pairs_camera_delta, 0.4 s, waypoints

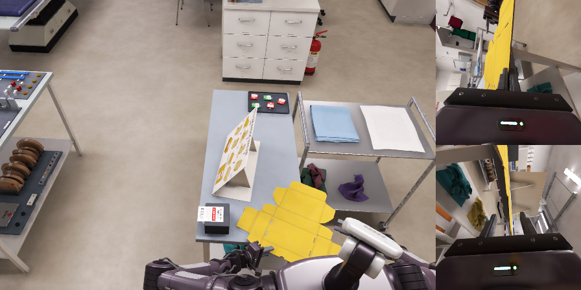R 562 373 1516, -89 -32 32, -1 -69 -72, 50. L 227 453 1410, 82 -7 57, -20 89 40, 3. Base. Camera 2181, 1 -68 -73

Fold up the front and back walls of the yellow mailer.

R: position x=+3 y=+14 z=-17 rotation rx=-4.2 ry=+1.4 rz=-6.2 | L: position x=+4 y=-12 z=-4 rotation rx=-15.5 ry=-5.6 rz=+5.6 grip=-2 | base forward=+0 left=+0 turn_left=+0.0
